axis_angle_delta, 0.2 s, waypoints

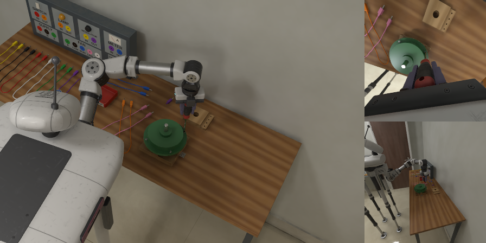R 654 -284 217, 0 0 -100, 45 -90 0, 32. Base. Camera -461 -525 1569, 61 14 -78, 32 -94 8

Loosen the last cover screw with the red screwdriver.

position: -0.1 -0.1 0.4; rotation: -0.02 -0.01 -1.00 24.2; gripper: 0.0
base: 0.0 0.0 0.0
